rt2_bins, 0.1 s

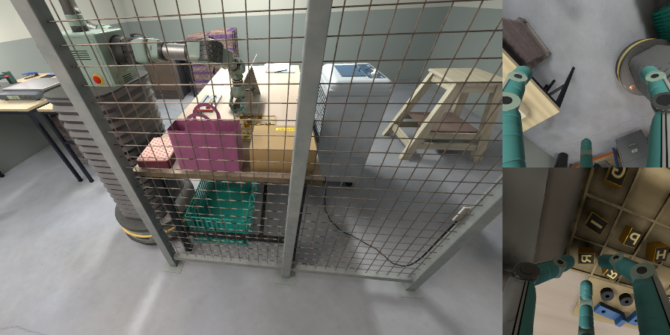R 249 -617 61, 0 0 -100, -99 12 0, 36, tips 0 -26 147, 23 13 147, -22 13 146. L 467 414 270, 0 0 -100, 0 -100 0, 142, tips 0 82 147, 71 -41 147, -71 -41 147. Base. Camera -905 -906 579, 76 16 -63, 17 -98 -5

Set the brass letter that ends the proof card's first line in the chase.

0 129 128 124 128 128 125 191 128 128 128 128 128 128 128 128 128 128 128 128 128 128 128 0 128 128 128 128 128 128 128 128 128 128 128 128
